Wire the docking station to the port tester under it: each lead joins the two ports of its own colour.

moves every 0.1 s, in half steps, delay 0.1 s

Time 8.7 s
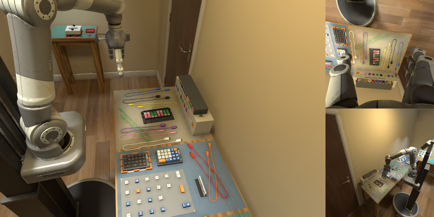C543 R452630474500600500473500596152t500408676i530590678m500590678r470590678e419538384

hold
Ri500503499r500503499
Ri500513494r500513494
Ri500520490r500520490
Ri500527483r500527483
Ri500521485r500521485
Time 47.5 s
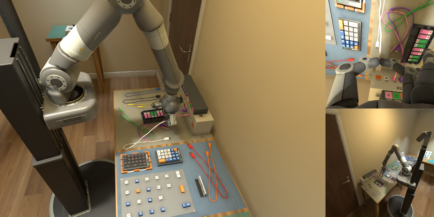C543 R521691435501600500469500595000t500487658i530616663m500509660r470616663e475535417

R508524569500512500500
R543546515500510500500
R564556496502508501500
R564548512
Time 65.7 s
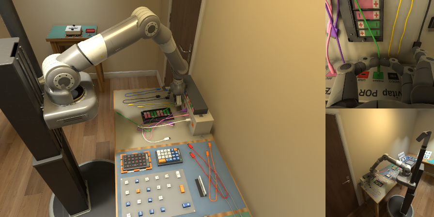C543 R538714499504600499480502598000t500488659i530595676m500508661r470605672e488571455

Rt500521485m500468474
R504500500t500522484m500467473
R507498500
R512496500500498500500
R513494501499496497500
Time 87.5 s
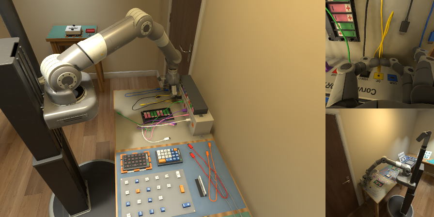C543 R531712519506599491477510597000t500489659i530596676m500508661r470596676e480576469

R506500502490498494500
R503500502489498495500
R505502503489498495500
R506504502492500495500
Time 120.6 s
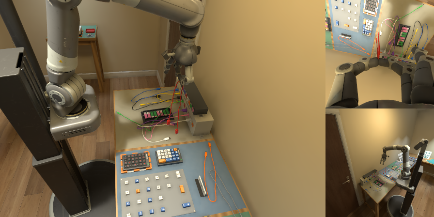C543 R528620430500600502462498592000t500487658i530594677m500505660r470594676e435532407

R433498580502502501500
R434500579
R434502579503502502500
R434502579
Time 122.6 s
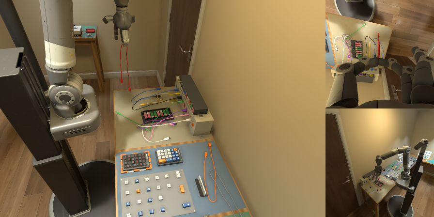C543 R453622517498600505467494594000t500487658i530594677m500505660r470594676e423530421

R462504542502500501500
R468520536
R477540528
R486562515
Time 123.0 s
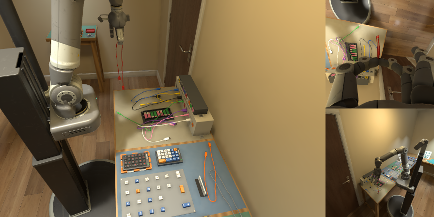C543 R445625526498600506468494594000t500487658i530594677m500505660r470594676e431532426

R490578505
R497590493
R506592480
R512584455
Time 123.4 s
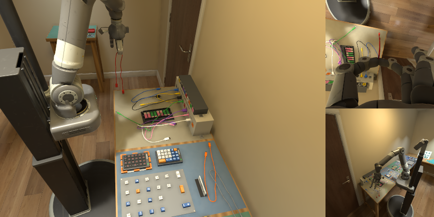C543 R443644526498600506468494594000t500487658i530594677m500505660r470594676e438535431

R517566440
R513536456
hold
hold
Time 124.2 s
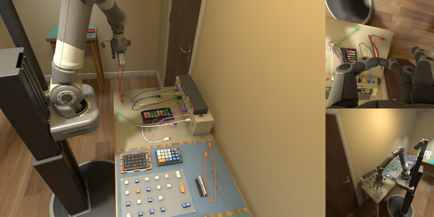C543 R446656517498600507468493594000t500487658i530594677m500505660r470594676e438535429

R508530469
R515560436
R520570423
R523568427
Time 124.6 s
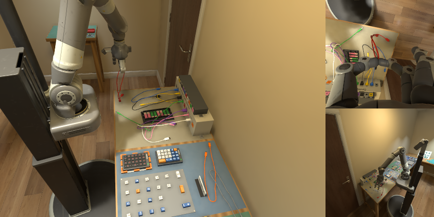C543 R448664508498600506467493594000t500487658i530594676m500505660r470594676e438534427

R522568431
R522570431
R522570431
R522570431
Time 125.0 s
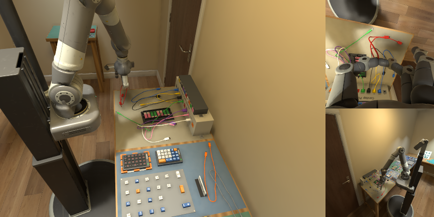C543 R454680492498600507468493594000t500487658i530594676m500505660r470594676e442535425

R521570433
R519574436
R520576439
R520576442
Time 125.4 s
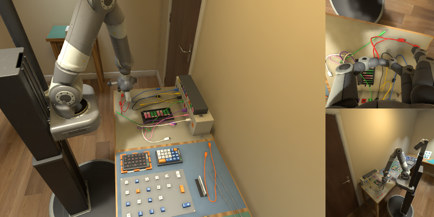C543 R459697478497600507468493594000t500487658i530594676m500505660r470594676e451539427

R520578442
R521578447
R517572454
R513562461
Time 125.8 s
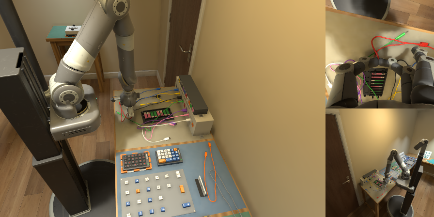C543 R463714466497600507468492594000t500487658i530594677m500505660r470594676e460548438

R509546470
R506530480e491528558
R505516489e492516535
Re493506515
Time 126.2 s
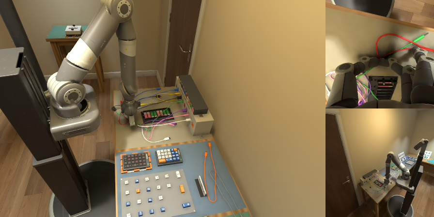C543 R464724459497600507468493594000t500487658i530594676m500505660r470594676e461556453

hold
hold
hold
hold
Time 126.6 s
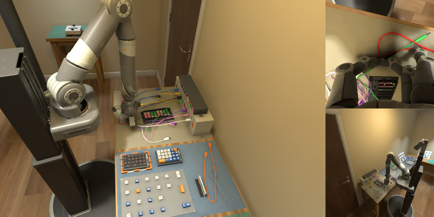C543 R465724459498600507468493594000t500487658i530594676m500505660r470594676e460556455

hold
Rt500518488i500505498m500474479r500505498
Rt500508494i500516491m500490491r500517491
Rt500497499i500522487m500507499r500520489
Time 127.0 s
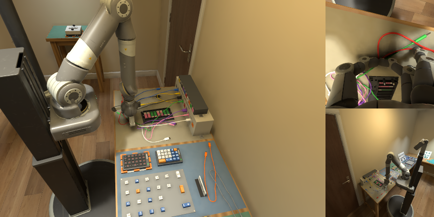C543 R465724459498600507468493594000t500486658i530597675m500505660r470597675e460556455

Rt500495500i500516490m500512500r500516490
Rt500494501i500515489m500512501r500515489
Rt500494501i500511491m500507501r500511491
hold
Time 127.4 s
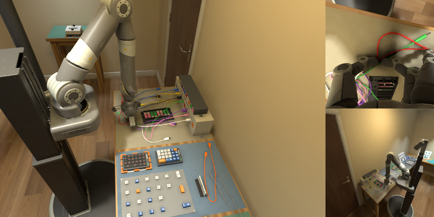C543 R465724459498600507468493594010t500482658i530619661m500516660r470620661e460556455

Rt500497500
Ri500501499
hold
Rt500500501
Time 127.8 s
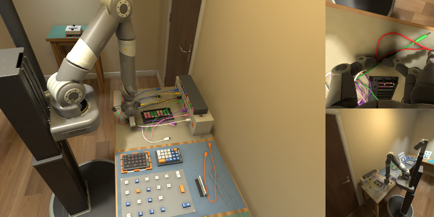C543 R465724459498600507468493594014t500479657i530624657m500517660r470624657e460556455

hold
Rt500501500m500498500
R502488504t500503499i500499501m500496498r500499500
R509472508t500501500i500501500m500499500r500500499
R512460510t500504498i500499501m500495498r500499500
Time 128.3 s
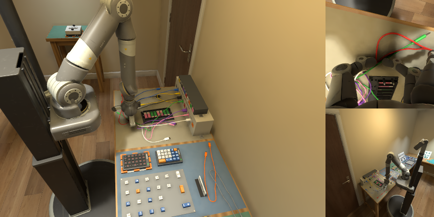C543 R465723460498600506468493594012t500480658i530624657m500515660r470624658e460555454

R514458509t500508496i500494505m500488494r500497503
R512458507t500501500i500500501m500499500r500501500
R507456507t500500502i500502498m500505503r500502499
R500446514501494503500t500498502e489472424
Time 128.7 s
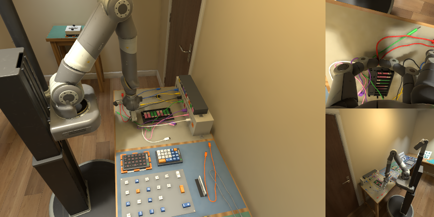C543 R468712462499600506467494594002t500484656i530622659m500509657r470624658e463547431

R489436524501484503500e475470435
R468454546500464500500e482482472
R448484567500444500500
R447502587499436502500
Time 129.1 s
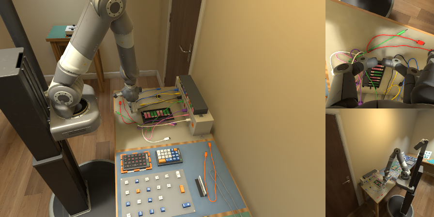C543 R465702467498600506454493589008t500483658i530625657m500515660r470625657e459543423

R460504598498434499500
R465504601498432499500
R465502601500434500500
R464502602500434500500
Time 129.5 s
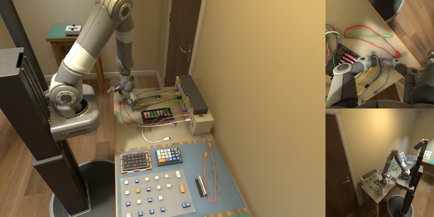C543 R455702488496600502416495554009t500483658i530625657m500515660r470625657e464549435

R464502602501434498500
R467504597501436498500
R469502590501440498500
R474502571503454499500
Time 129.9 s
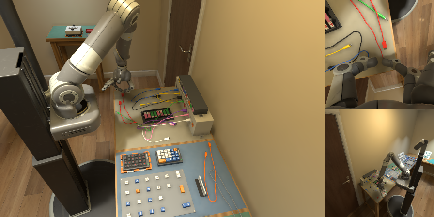C543 R446703510496600500400496507009t500483658i530625657m500515660r470625657e469559449

R482500548503468499500
R492500523500484500500
hold
R500500500
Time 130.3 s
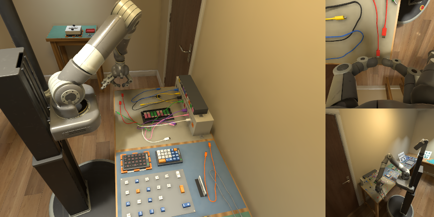C543 R442703522496600499402496480009t500483658i530625657m500515660r470625657e469565456

R500498500503500499500
hold
R501500498
hold
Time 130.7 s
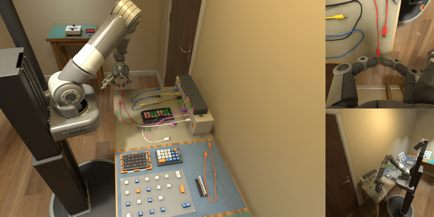C543 R442703522496600499402496480009t500483658i530625657m500515660r470625657e469564456

hold
R501522498500498500500
R501546498500496500500
R501566498
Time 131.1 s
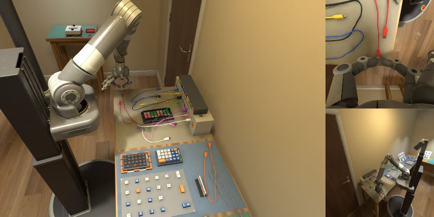C543 R442706522496600499402496479009t500483658i530625657m500515660r470625657e469565457

R501576498498498499500
R500576500
R500566500e512546529
R501546498e510532518
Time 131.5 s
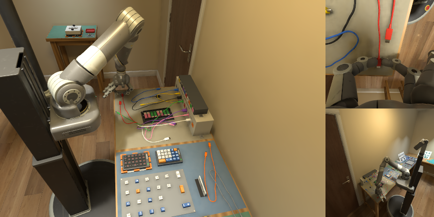C543 R442723522497600498403496478009t500483658i530625657m500515660r470625657e471575466

R501526498e501516513
R498510499e500504504
R500502500
hold
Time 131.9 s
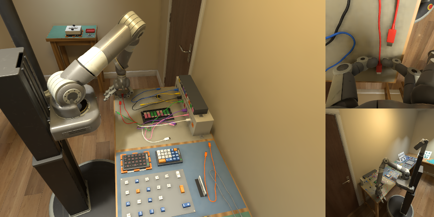C543 R443728521497600499403497478009t500483657i530625657m500515660r470625657e472580469

Rt500500501
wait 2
Rt500505501m500495500
Rt500504501
Rt500504501m500495500
Rt500504500m500495500
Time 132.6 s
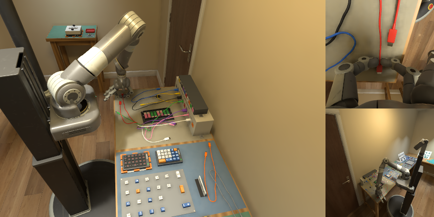C543 R443728522497600499403497478002t500486658i530625656m500511660r470625657e472580469

R497496498t500504500
R497486498t500499500m500499499
R500470500t500503498i500497503m500493496r500498501
R500452500i500496504m500493496r500497503
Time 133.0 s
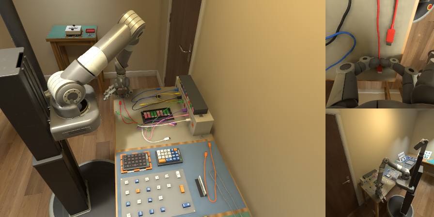C543 R442726521497600499403497478000t500487658i530625657m500509660r470625657e472579468

R501434498500502500500t500504498i500494505r500495504
R504418493500504500500i500492506m500493496r500492506
R514414478499516502500t500505497i500493505m500492495r500494505
R525418457499532502500i500494505m500491495r500493505
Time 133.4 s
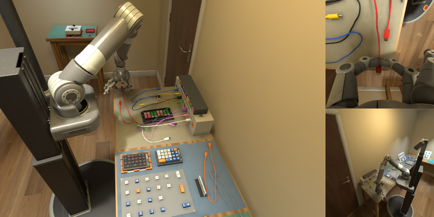C543 R444707519497600499401497483000t500488658i530616664m500508660r470617663e470566457

R532420442500540500500t500506497m500490495
R534420439500542500500t500506496m500490494
R538426439499544502500t500507496i500499500m500489493
R547438440499546502500i500501499m500488493
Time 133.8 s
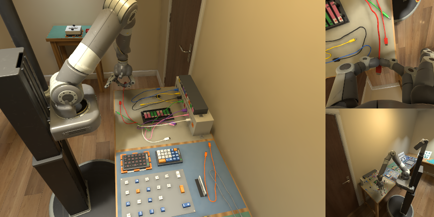C543 R450692508497600501401497511000t500488658i530613667m500508660r470612667e466554442

R563454441497544501500t500508495i500500499m500487492
R579476443497544501500i500499501
R589488445499542502500
R592492444500542500500t500509495i500498501m500485491r500498501
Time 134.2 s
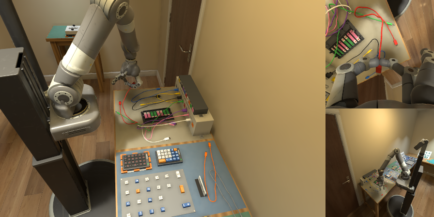C543 R466683496497600502410496544000t500488658i530612667m500508660r470612667e461545426

R590492443498542499500
R589492445498542499500t500510494i500498501m500484490r500498501
R590506462498542499500t500511493m500483489r500499501
R590530488498544499500e547532501
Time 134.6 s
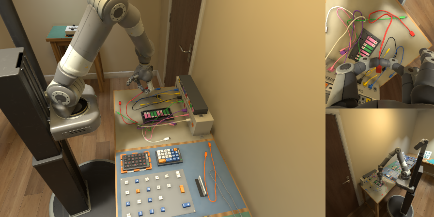C543 R486682484497600502429496570000t500488658i530610668m500508661r470610668e461544417

R589548509498544499500t500512493i500498501m500482488r500498501e562548518
R588554518500542500500t500512492m500481487r500498501e559552530
R587556520501540498500e556552535
R586556521499542497500t500513492i500498501m500479486r500498501e553556536
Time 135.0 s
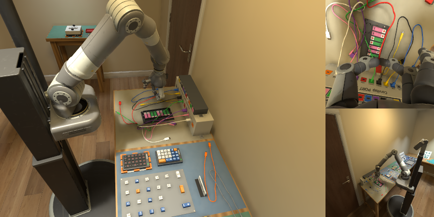C543 R506692486497600503456496590000t500488658i530608669m500508661r470608669e474553420

R583552515499534497500
R578544500501522498500t500514491i500498502m500478485r500498502
R568538486502512497500i500498502m500477484r500498502
R556536483t500515490m500476483
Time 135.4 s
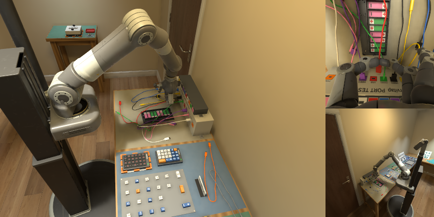C543 R524703487498600503478497597000t500488658i530606670m500508661r470606670e484565425

R541534491
R530530498t500516489i500498501m500475482r500498501
R518520502
R506508502t500517489i500498501m500474481r500498501
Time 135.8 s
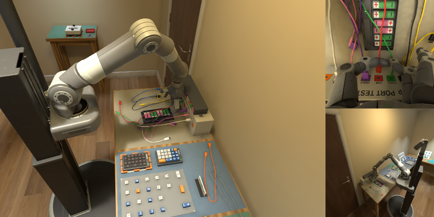C543 R533711485499600503479497598000t500488658i530604672m500508661r470604672e491574425

Rt500517488i500498501m500473480r500498501
hold
Rt500518487i500497501m500472478r500497501
Ri500515490r500515490
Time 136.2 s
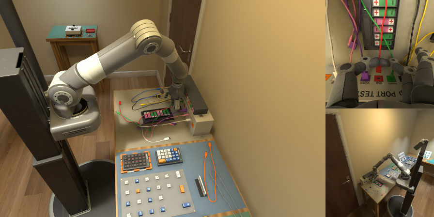C543 R533711485499600503478497598000t500488659i530602673m500508661r470602673e491574426

Ri500519487r500519487
Ri500518487r500518487
Ri500512491r500512490
Ri500508494r500508494
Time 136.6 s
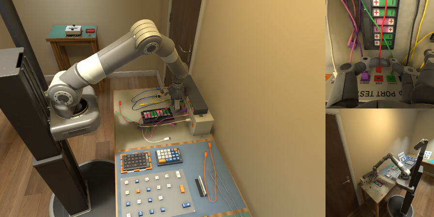C543 R533711485499600503478497598000t500488659i530622659m500508661r470621659e491574426

hold
Ri500501499
hold
hold
hold
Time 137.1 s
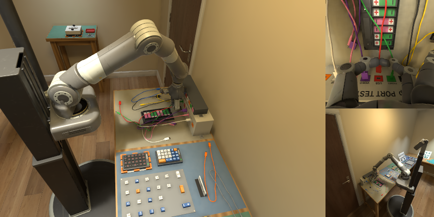C543 R533711485499600503478497598000t500488659i530625657m500508661r470626656e491574426

R504502500494496498500
R511502502489494498500
R512504503489492498500
R513504499488492497500
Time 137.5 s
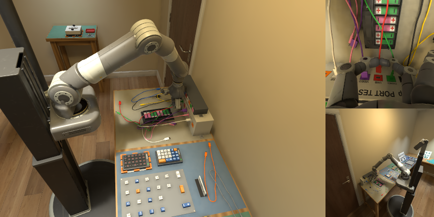C543 R535711486500600499475501597000t500488659i530624657m500508661r470626656e490574428

R511504498488492497500
R512504500489492495500
R512504500489492495500
R513504501488492497500
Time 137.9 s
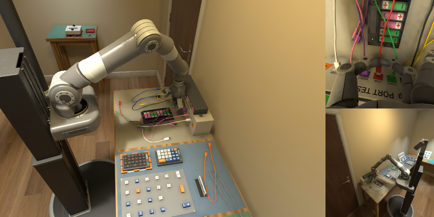C543 R537712485503599490469510595000t500488659i530624657m500508661r470627654e490576434

R513508501488494497500
R511510502490496496500r500498502
R511512502r500498501
R511516502r500499501
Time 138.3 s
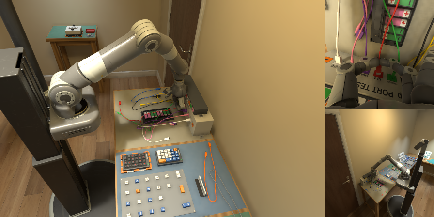C543 R540712485506599487464514592000t500488659i530624657m500508661r470630652e490577437

R511516505r500496504
R511514505r500489510
R509512508r500485514
R507512507488508500500
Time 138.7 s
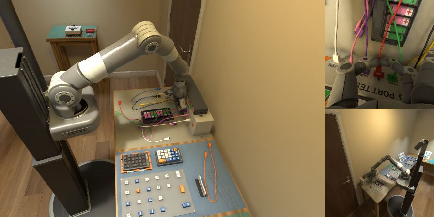C543 R541713485506599489462513591000t500488659i530624657m500508661r470631651e491579436

hold
hold
hold
R511506502
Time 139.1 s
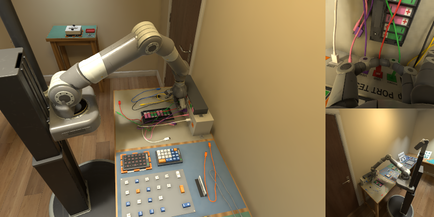C543 R541713486506599490461512591000t500488659i530624657m500508661r470629653e491579436

R511500502
R513496501r500497503
R513494501r500496504
R515494502r500497503
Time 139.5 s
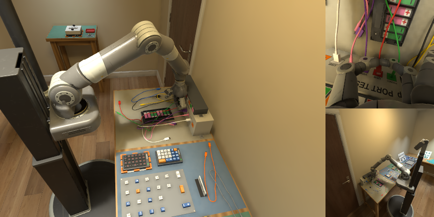C543 R541712486505599488461513591000t500489659i530624657m500508661r470629653e491578436

R517494506492510495500r500499501
R517496506495512492500r500501498
R517498511498516489500r500502497
R516500512498518489500
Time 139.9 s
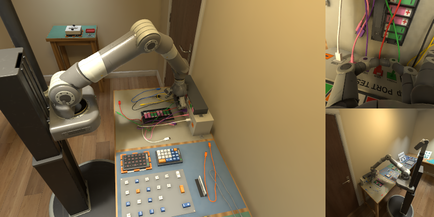C543 R541711486508599487463516591000t500489659i530624657m500508661r470627655e489577438

R518502513499520490500r500503497
R522504514498520492500r500507493
R529502518497522493500r500507493
R535500520r500505495
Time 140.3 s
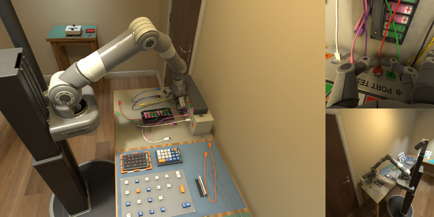C543 R541711486512599488463515592000t500489659i530624657m500508661r470626655e488576438

R544498521r500503496
Rr500503497
R544496521
hold
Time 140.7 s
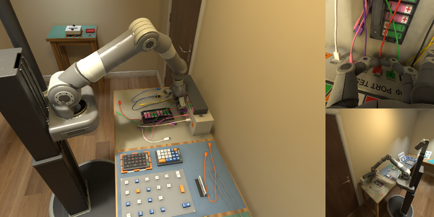C543 R541711486511599489462514591000t500489659i530624657m500508661r470626656e489576438

hold
R534496514494520494500
R521496511496516495500
R512496507497512498500r500500499
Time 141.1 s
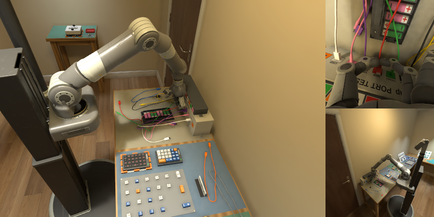C543 R541711486512599490462514591000t500489659i530624657m500508661r470626656e489576438

R502496504497508501500r500501499
R492498502499506502500
R483500497501506503500r500502498
R481500497503510507500
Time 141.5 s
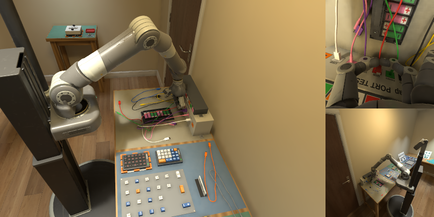C543 R540710486511599490462513591000t500489659i530624657m500508661r470625656e488574437

R482498498506516509500r500501499
R487498499508518510500
R488498500509516508500
R489498498509514508500
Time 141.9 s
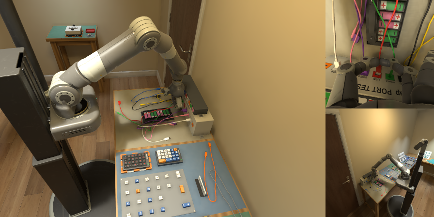C543 R536710486504600494471507596000t500489659i530624657m500508661r470627655e489574434

R490498501509512508500
R495498497507508504500
R499500497
hold
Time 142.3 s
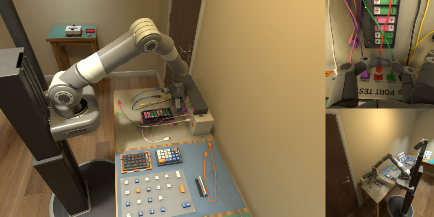C543 R534710486500600500478500598000t500489659i530624657m500508661r470627655e490573429

hold
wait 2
R499500502
hold
R497500501
